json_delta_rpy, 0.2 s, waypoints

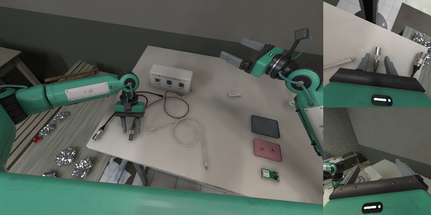R 615 -194 303, 70 71 -7, 72 -70 0, 110. L 428 160 22, -50 -3 -86, -4 100 -1, 46. Camera 129 6 604, 59 5 -80, 9 -100 0

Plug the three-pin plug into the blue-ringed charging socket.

{"right": {"position": {"x": -0.3, "y": 0.5, "z": -0.2}}, "left": {"position": {"x": -0.2, "y": 0.6, "z": -2.7}, "rotation": {"roll": 0.2, "pitch": -0.4, "yaw": 0.1}}}
